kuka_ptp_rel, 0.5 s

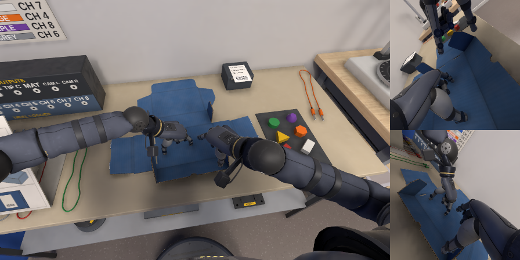R joints 15 47 -46 138 14 -64 39, 409 -104 99, 22 12 -97, 85 47 25, 64, tips 15 -7 124, 15 101 125, 7 43 74, -10 41 66, -21 39 59. L joints 65 29 -93 93 77 -41 -16, 484 -5 16, 0 0 -100, -23 97 0, 58, tips 15 3 124, 15 -97 125, 6 -44 74, -10 -40 66, -22 -39 60. Torso joints 755. Camera 121 -12 617, 58 -9 -81, -15 -99 0

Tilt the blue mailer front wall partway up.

R: PTP_REL {A1 -13.75, A2 -9.08, A3 -3.62, A4 -3.85, A5 -31.57, A6 0.10, A7 13.29}
R: GRIP(64.0)
L: PTP_REL {A1 0.00, A2 -0.01, A3 0.02, A4 -0.06, A5 0.12, A6 0.00, A7 -0.12}
L: GRIP(55.0)
L: SET_index({index_x 0.9, index_y 1.3, index_z 0.4})
